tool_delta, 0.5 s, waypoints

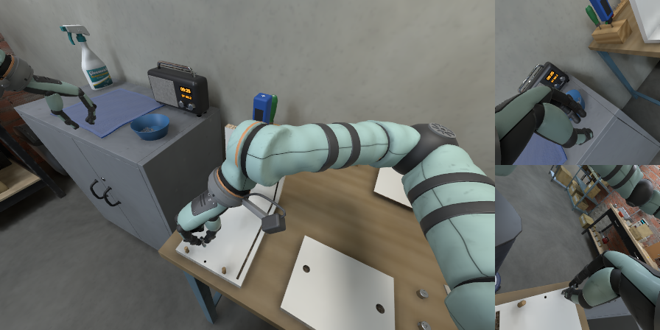R -65 335 164, 0 100 0, -97 0 -23, 0, tips 13 32 104, 14 47 105, 5 37 56. L -386 255 410, 0 100 0, -58 0 -82, 18, tips 13 -24 105, 20 -55 105, 6 -55 105. Base. Head -14 32. Camera 442, 3 68 74, 100 -5 0

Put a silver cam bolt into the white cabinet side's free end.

R503505551500500489500t502503499i500496498m500500500 L500500500500500500499t500500499i500501500m500500500 B500500500
